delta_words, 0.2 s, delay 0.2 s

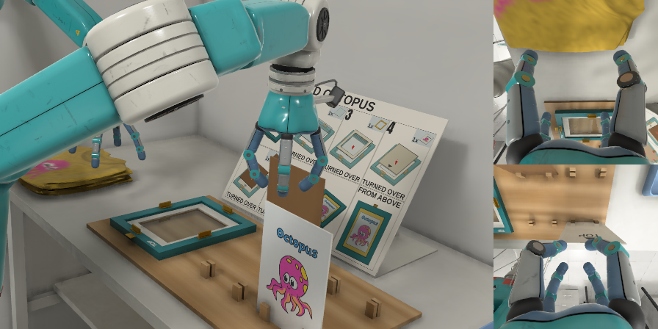R 71 308 836, 2 100 3, -9 3 -100, 39, tips 0 -26 123, 27 0 123, 0 26 123, -27 0 123. L -259 435 1287, 0 100 0, 11 0 99, 126, tips 0 72 123, 73 0 123, 0 -73 123, -73 0 123. Base. Camera 1300, 2 33 95, 100 -7 0

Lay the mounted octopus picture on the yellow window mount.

R right 22 down 1 near 24 tipnear 1 tipleft 1 open 1t500500500i500500499m500500500r500500499 L right 0t500500500m500499500 B500500500
